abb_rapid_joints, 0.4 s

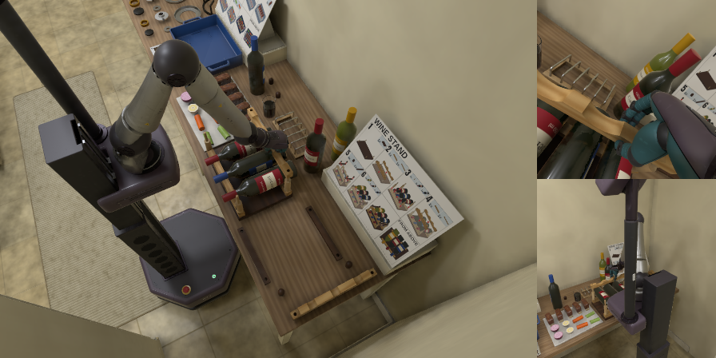R joints 30 36 11 123 -40 -16 20, 491 -85 182, 1 7 -100, 100 0 1, 19, tips 15 28 124, 23 62 125, 6 62 125, -10 43 56, -22 42 51. Torso joints 873. Base. Camera 165 -731 1255, 20 44 -87, 89 -45 -2
MoveAbsJ [29.7,36.2,11.1,122.5,-39.8,-15.8,20.2], vmax, fine, tool0;
g_MoveTo 18.6;
Set_thumb [14.6,28.1,124.0];
Set_index [23.4,61.6,125.0];
Set_middle [6.2,61.7,125.2];
Set_ring [-10.0,43.1,56.0];
Set_little [-21.9,41.8,50.7];
Set_torso [872.5];
Set_base [0.0,0.0,0.0];

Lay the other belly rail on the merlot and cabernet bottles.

MoveAbsJ [25.5,42.0,6.1,121.6,-35.3,-21.7,16.1], vmax, fine, tool0;
g_MoveTo 4.0;
Set_thumb [16.2,48.6,117.2];
Set_index [21.4,50.4,120.8];
Set_middle [5.4,51.4,121.0];
Set_ring [-10.1,43.3,56.0];
Set_little [-21.3,41.4,51.0];
Set_base [0.0,-0.1,0.0];
